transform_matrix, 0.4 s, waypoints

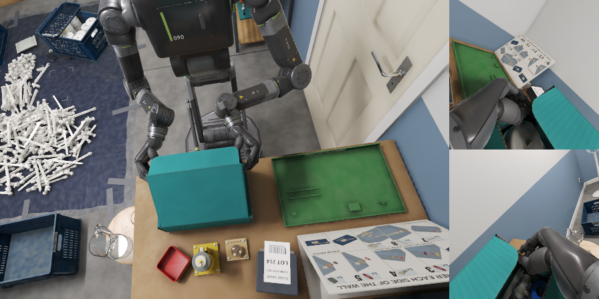R 494 -178 1004, 90 33 -28, 34 -94 0, 0, tips 16 41 123, 22 55 127, 4 54 123, -12 54 119, -27 51 109. L 495 111 1003, 90 -33 -28, -35 -94 0, 0, tips 16 -40 123, 22 -53 126, 4 -53 124, -12 -54 120, -28 -50 109. Base. Camera 790 110 1776, -43 -6 -90, 10 99 -11
right matrix: 0.262 0.340 0.903 0.494 0.098 -0.941 0.325 -0.178 0.960 0.003 -0.280 1.004; gripper: 0.000; thumb: 0.016 0.041 0.123; index: 0.022 0.055 0.127; middle: 0.004 0.054 0.123; ring: -0.012 0.054 0.119; little: -0.027 0.051 0.109
left matrix: 0.264 -0.348 0.899 0.495 -0.099 -0.937 -0.334 0.111 0.959 -0.001 -0.282 1.003; gripper: 0.000; thumb: 0.016 -0.040 0.123; index: 0.022 -0.053 0.126; middle: 0.004 -0.053 0.124; ring: -0.012 -0.054 0.120; little: -0.028 -0.050 0.109
base: 0.000 0.000 0.000

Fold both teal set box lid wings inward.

right matrix: 0.276 0.356 0.893 0.492 0.104 -0.935 0.340 -0.175 0.956 -0.001 -0.295 0.999; thumb: 0.016 0.040 0.123; index: 0.021 0.057 0.127; middle: 0.004 0.056 0.124; ring: -0.012 0.055 0.119; little: -0.027 0.052 0.109
left matrix: 0.274 -0.363 0.890 0.495 -0.107 -0.932 -0.347 0.108 0.956 0.000 -0.294 1.000; thumb: 0.019 -0.073 0.105; index: 0.019 -0.029 0.113; middle: 0.005 -0.048 0.122; ring: -0.012 -0.054 0.119; little: -0.028 -0.051 0.109
